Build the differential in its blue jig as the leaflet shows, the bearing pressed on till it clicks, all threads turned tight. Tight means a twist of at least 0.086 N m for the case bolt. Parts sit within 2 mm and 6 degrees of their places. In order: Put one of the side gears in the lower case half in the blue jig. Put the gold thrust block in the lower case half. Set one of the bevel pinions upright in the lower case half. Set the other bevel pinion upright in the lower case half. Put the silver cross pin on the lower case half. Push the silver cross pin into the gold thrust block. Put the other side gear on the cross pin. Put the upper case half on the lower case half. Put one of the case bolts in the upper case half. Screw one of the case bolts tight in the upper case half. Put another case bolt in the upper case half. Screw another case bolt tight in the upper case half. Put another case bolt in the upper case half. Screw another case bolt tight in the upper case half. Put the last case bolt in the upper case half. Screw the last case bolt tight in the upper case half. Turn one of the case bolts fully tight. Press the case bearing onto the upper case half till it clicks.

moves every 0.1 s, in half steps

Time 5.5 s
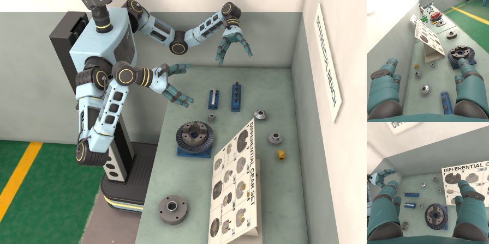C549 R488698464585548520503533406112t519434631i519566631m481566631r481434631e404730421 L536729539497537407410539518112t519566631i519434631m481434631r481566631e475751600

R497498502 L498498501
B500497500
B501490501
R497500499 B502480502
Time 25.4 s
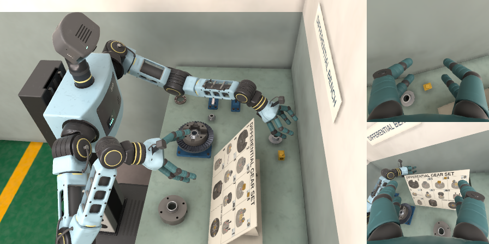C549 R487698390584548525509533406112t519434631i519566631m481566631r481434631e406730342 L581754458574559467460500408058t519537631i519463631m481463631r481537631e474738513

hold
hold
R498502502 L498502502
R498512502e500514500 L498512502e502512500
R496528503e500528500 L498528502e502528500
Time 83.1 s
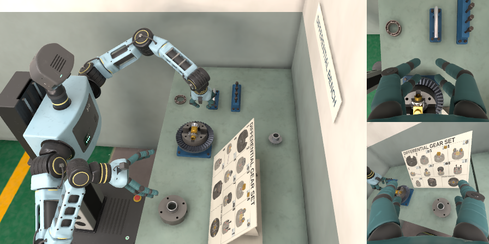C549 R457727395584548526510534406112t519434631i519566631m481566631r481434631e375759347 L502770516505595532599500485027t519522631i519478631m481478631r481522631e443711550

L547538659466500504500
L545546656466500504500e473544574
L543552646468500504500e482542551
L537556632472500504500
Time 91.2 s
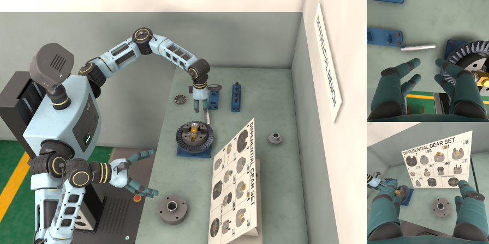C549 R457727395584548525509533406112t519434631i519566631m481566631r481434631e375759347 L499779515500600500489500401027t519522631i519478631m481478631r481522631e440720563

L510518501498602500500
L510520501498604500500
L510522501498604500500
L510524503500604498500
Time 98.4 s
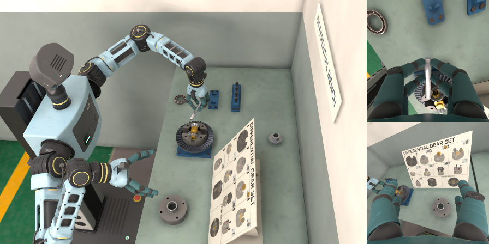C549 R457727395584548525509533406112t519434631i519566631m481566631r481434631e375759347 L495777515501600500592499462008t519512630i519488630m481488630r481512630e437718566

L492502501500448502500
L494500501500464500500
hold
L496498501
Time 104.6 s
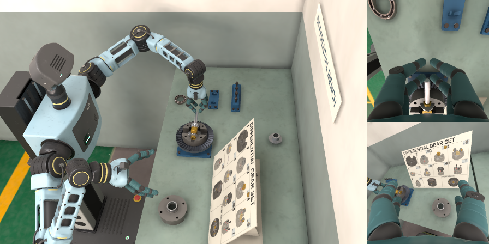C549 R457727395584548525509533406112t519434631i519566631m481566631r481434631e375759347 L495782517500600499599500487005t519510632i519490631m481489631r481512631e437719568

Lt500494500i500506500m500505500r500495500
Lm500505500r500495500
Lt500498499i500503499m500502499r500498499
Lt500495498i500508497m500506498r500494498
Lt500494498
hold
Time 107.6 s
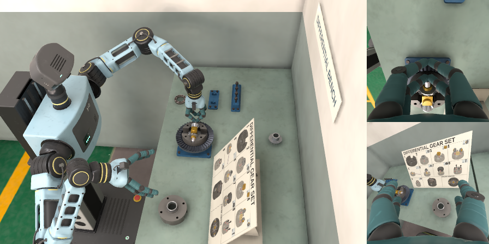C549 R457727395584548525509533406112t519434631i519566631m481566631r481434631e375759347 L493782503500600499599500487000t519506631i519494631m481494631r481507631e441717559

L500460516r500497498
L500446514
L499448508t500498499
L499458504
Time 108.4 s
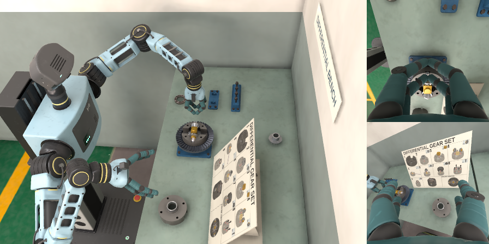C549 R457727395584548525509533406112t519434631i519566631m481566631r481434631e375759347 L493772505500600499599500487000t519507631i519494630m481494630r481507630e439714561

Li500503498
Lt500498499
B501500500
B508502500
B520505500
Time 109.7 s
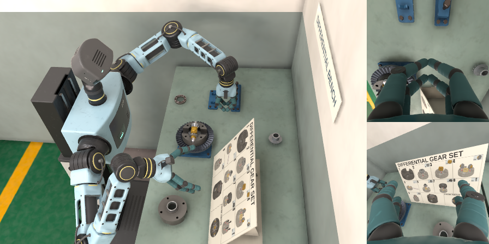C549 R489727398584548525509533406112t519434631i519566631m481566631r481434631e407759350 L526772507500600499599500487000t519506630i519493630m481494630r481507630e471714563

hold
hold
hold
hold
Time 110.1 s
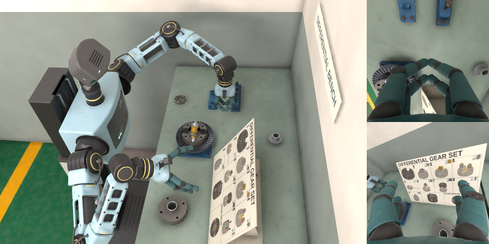C549 R488727398584548525509533406112t519434631i519566631m481566631r481434631e407759349 L525772507500600499599500487000t519506630i519493630m481494630r481507630e472714563

hold
hold
hold
L502496498502506500500t500501500i500501500m500501500r500499500
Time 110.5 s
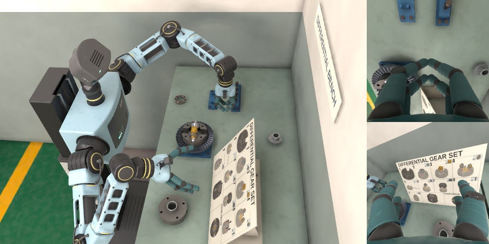C549 R488727398584548525509533406112t519434631i519566631m481566631r481434631e407759349 L525772507500600499599500487000t519506630i519493630m481494630r481507630e472714563

L509496495506514499500t500512501i500489501m500490501r500510501
L523494489514530496500t500524501i500476501m500478501r500522501
L536492481521546493500t500525501i500474501m500475501r500524501
L551492471527564488500t500517500i500481500m500481500r500518500
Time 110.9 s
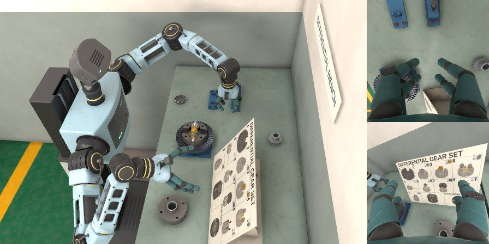C549 R488727398584548525509533406112t519434631i519566631m481566631r481434631e407759349 L529771505502600507595500470040t519529632i519473632m481474632r481526632e474713558

L564494463532576484500t500507499
L575500460534586479500i500497499m500496499
L581504457535590473500t500499500m500499500
L585508456532592467500t500499500i500501500
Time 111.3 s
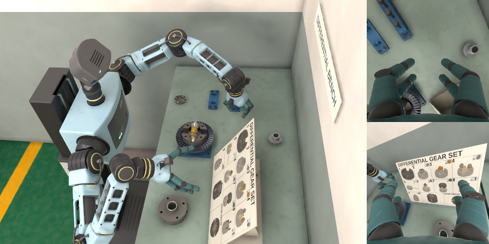C549 R488727398584548525509533406112t519434631i519566631m481566631r481434631e407759349 L541771499519596520572500431049t519533631i519467631m481468631r481532631e478713546

L585512456527592464500
L587516458523594461500r500499500
L587518458518594457500m500501500e504512497
L589522460512594456500t500499500i500501500e504518512
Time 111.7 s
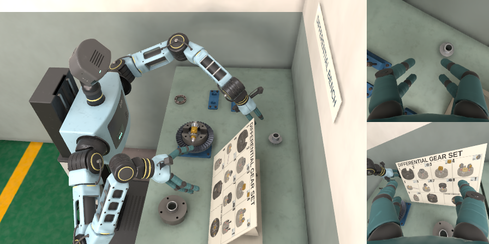C549 R488727398584548525509533406112t519434631i519566631m481566631r481434631e407759349 L556773492547587515530500405048t519532631i519468631m481468631r481531631e480715541

L587526460506594455500
L586530462500592456500
L580534465496588456500
L569536473493576463500
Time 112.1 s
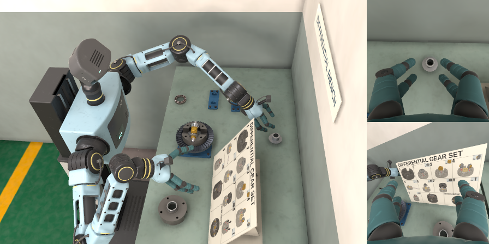C549 R488727398584548525509533406112t519434631i519566631m481566631r481434631e407759350 L570778485565575488482500402046t519531631i519469631m481469631r481531631e480720544

L558534478492564469500
L541528487493546477500
L527520492494532483500
L516510496494518489500
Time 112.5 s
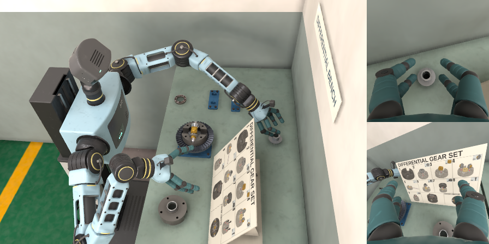C549 R488727398584548525509533406112t519434631i519566631m481566631r481434631e407759350 L577782482568566468458500409046t519531631i519469631m481469631r481531631e481727546

L506504499
L500500502497504496500
L498500502
hold
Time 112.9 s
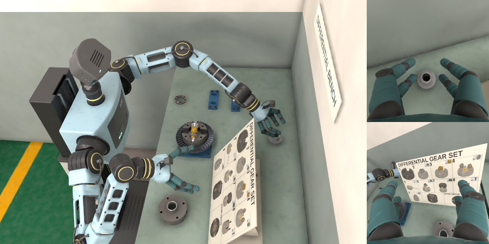C549 R488727398584548525509533406112t519434631i519566631m481566631r481434631e407759350 L577783481568564466455500411046t519531631i519469631m481469631r481531631e481729547

hold
hold
L500506502
L502514502
L506530501
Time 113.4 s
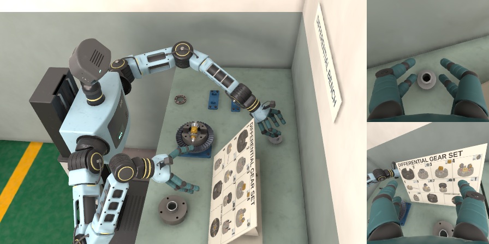C549 R488727398584548525509533406112t519434631i519566631m481566631r481434631e407759350 L578784482568564466455500411046t519531631i519469631m481469631r481531631e481729547

L510544501m500501500r500499500
L510550501t500495499i500507499m500508499r500492499
L506548501t500497500i500503500m500503500r500497500
L502538502t500494499i500510498m500510498r500490498
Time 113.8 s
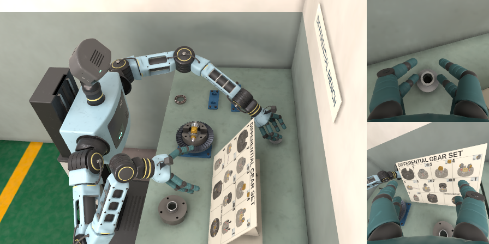C549 R488727398584548525509533406112t519434631i519566631m481566631r481434631e407759350 L580792481568564466455500411039t519528631i519472631m481473631r481527631e482734544

L498526502t500497500i500504500m500504500r500496500
Lt500496500i500504500m500505500r500496500
L496506503t500497501i500503501m500503501r500497501
Lt500496501i500503501m500504501r500496501
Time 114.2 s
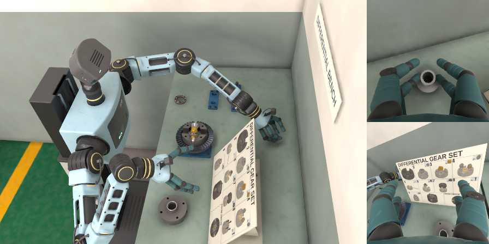C549 R488727398584548525509533406112t519434631i519566631m481566631r481434631e407759350 L580794482569564466455500411030t519524631i519477631m481478631r481523631e482735543

Lt500496500i500504500m500501500r500501500
Lt500499500i500501500m500502500r500498500
Lt500495498i500508498m500510497r500490497
Lt500490496i500516494m500519493r500481493
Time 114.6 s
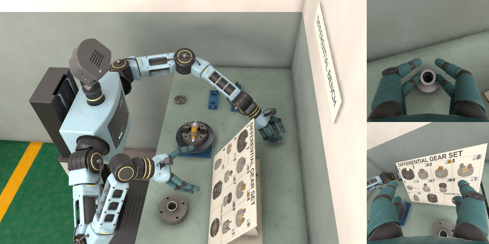C549 R488727398584548525509533406112t519434631i519566631m481566631r481434631e407759350 L580794482568564466455500411021t519519630i519482630m481479631r481522631e482735543

Lt500486494i500522490m500525489r500475489
Li500517492
Lt500495498i500508496r500477490
Lt500509504i500485507m500502500r500498500
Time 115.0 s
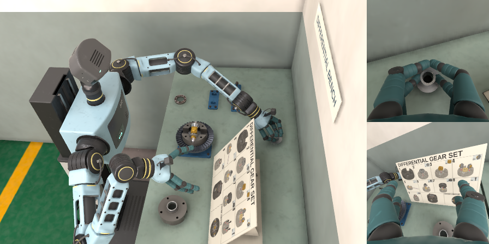C549 R488727398584548525509533406112t519434631i519566631m481566631r481434631e407759350 L580794482568564466455500411000t519510626i519497624m481480631r481521631e482736543

Li500484507
Lt500508504r500496500
Lm500504500r500495500
Lm500505500r500494500
hold
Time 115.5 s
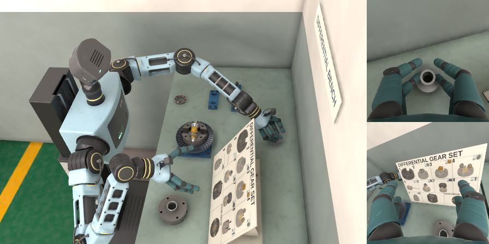C549 R488727398584548525509533406112t519434631i519566631m481566631r481434631e407759350 L580794482568564466455500411021t519519631i519481631m481478632r481522632e482735543

Lm500506499r500493499
Lm500507498
Lr500492498
Lm500508498
Lr500491497
L498498500m500508497
L498488500m500509497r500490497
L496474501500502500500r500490497
L488444502500510500500m500510497r500489497
L476414503500522500500
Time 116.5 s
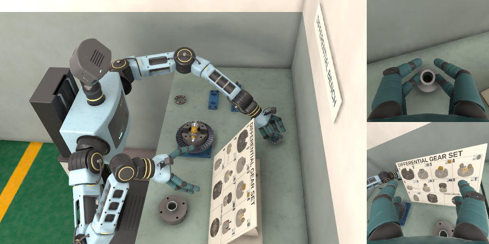C549 R488727398584548525509533406112t519434631i519566631m481566631r481434631e407759350 L580791481568564465454500411021t519519631i519481631m481478632r481521632e482734544

L446390503500538500500m500511496
L414380503500552500500r500488496
L381386504500564500500m500512496
L357400503498572500500r500487496
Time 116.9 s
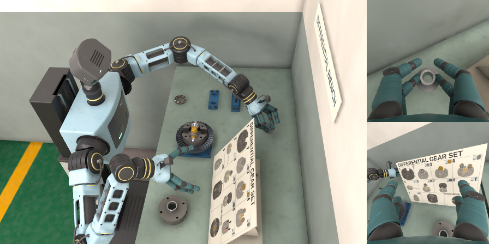C549 R488727398584548525509534406112t519434631i519566631m481566631r481434631e407759350 L569775482558565451435500424021t519519631i519481631m481479631r481521632e478728557

L341418501498576500500m500513496
L331436500498578500500r500487495e445508586
L327450501498576500500m500514495r500486495e444508576
L322462500498576500500
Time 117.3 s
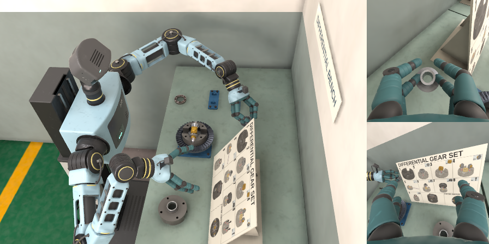C549 R488727398584548525509534406112t519434631i519566631m481566631r481434631e407759350 L543764482535564432411501455021t519519631i519481631m481479631r481521632e469729573

L320474500498576500500m500515495
L320484500500576502500r500485495
L324492499500574502500m500515495
L332500498500570502500m500516495r500484494
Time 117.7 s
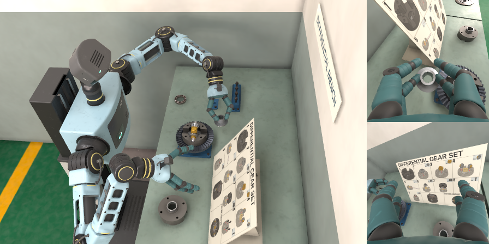C549 R488727398584548525509533406112t519434631i519566631m481566631r481434631e407759349 L515761482507564424400501492021t519519631i519481631m481479631r481521632e461731581

L351508500500564502500e478512519
L375512501500554502500m500517495r500483494e485506512
L407514500500542502500
L436512501498530502500r500483494
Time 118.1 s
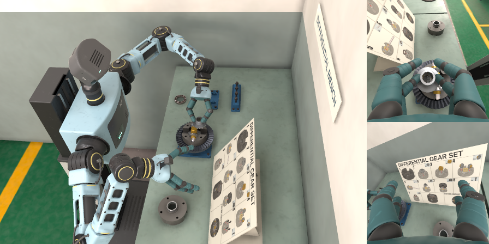C549 R488727398584548525509533406112t519434631i519566631m481566631r481434631e407759350 L494763482484565425402501522021t519519631i519481631m481479632r481521631e458733584

L462508499m500518494
Lr500482494
Lr500482493
Lm500519493
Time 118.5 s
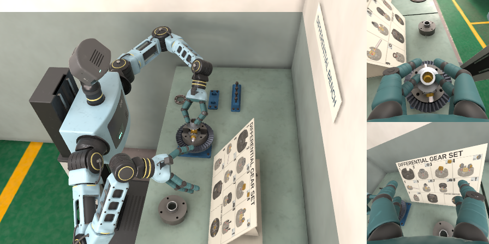C549 R488727398584548525509533406112t519434631i519566631m481566631r481434631e407759350 L489764481478564426404500529021t519519631i519481631m481479632r481521631e457733584

Lr500481493
L498498502m500520493
hold
Lr500480492
Lm500521492
hold
Lm500522492r500479492
hold
Lm500522491
L498506498504502499500r500478492
L496516499m500523491
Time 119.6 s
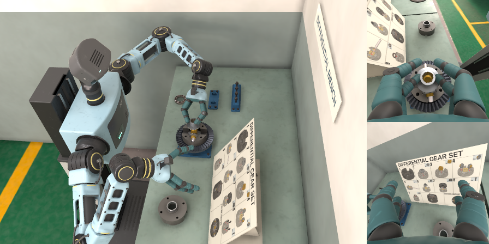C549 R488727398584548525509533406112t519434631i519566631m481566631r481434631e407759350 L489764481477564427404500529021t519519631i519481631m481479632r481521631e457733584

L496522499504500497500r500478491
L496524499r500477491
L498520500m500524490
L498516500502500500500
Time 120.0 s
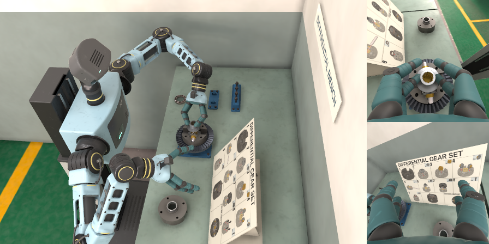C549 R488727398584548525509533406112t519434631i519566631m481566631r481434631e407759350 L489768481478565428404500529021t519519631i519481631m481479632r481521632e458734584

L498512500r500476490
L498506500
Lm500525490r500475490
hold
Lm500525489
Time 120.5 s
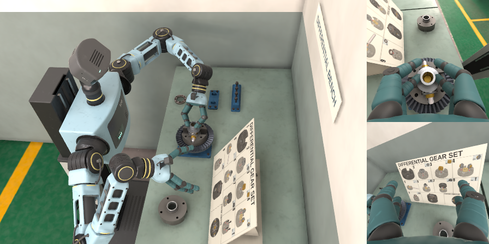C549 R488727398584548525509533406112t519434631i519566631m481566631r481434631e407759350 L489769481478566428404500530021t519519631i519481631m481480631r481521632e458735584

Lr500474489
Lt500506500i500495500m500521491r500479491
Lt500515500i500486500m500511493r500489493
Lm500508494r500491494
Lt500509500m500506495r500493495
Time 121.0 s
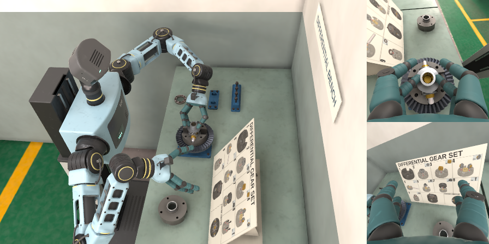C549 R488727398584548525509533406112t519434631i519566631m481566631r481434631e407759350 L489770481478566428404500530045t519532631i519470631m481479629r481521629e458735584

Lm500504496r500495496
Lm500502498r500497498
Lm500501499r500500499
Lm500499500r500502500
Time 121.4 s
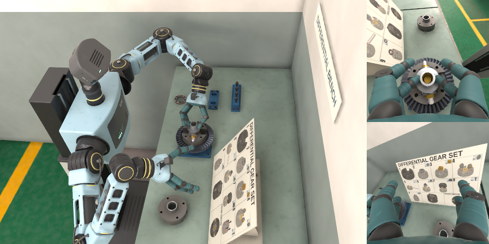C549 R488727398584548525509533406112t519434631i519566631m481566631r481434631e407759350 L489770481478566428404500530049t519533631i519467631m481477628r481522628e458735584

Lm500497501r500504501
Lm500495501r500505501
Lm500493502r500508502
Lm500492502r500508502
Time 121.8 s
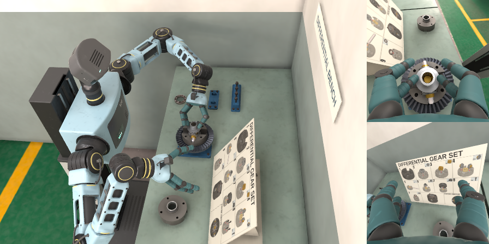C549 R488727398584548525509533406112t519434631i519566631m481566631r481434631e407759350 L489769481478566428404500530049t519533631i519467631m481472629r481528630e458735584

hold
Lm500496501
hold
L498498500
L498492500
